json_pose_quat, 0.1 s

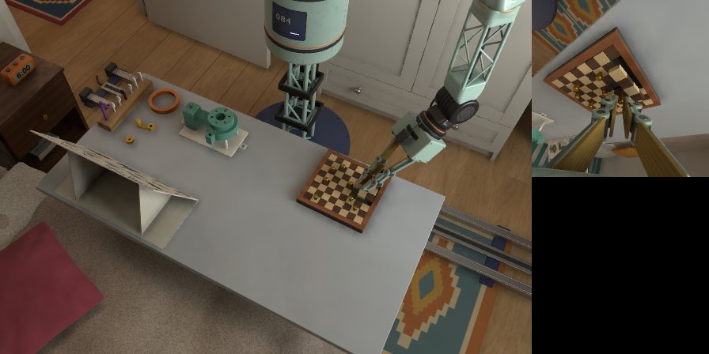R 497 450 86, 47 -42 -78, 66 75 -1, 11. Camera 1377 594 1350, -49 -28 -83, -47 88 -1
{"arm": {"position": [0.497, 0.450, 0.086], "rotation": [0.311, 0.333, 0.882, -0.121], "gripper": 0.011}}

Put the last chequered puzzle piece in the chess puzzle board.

{"arm": {"position": [0.494, 0.449, 0.070], "rotation": [0.307, 0.345, 0.878, -0.123], "gripper": 0.000}}
